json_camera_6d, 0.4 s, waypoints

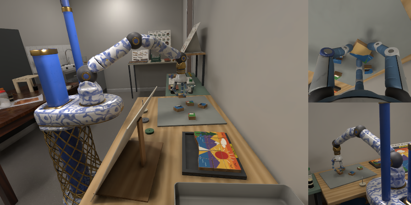R 193 -61 1163, 6 93 36, 99 -11 13, 42, tips 0 -27 145, 27 14 146, -26 14 146. Base. Camera 448, -6 -93 -35
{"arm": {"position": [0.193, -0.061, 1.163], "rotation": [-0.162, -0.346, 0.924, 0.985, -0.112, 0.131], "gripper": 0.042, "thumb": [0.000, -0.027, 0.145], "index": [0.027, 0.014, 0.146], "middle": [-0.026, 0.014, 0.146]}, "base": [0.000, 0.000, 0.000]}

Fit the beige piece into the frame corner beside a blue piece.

{"arm": {"position": [0.178, -0.021, 1.023], "rotation": [-0.472, -0.300, 0.829, 0.880, -0.207, 0.427], "gripper": 0.027, "thumb": [0.000, -0.024, 0.144], "index": [0.019, 0.011, 0.144], "middle": [-0.017, 0.012, 0.143]}, "base": [0.000, 0.000, 0.000]}
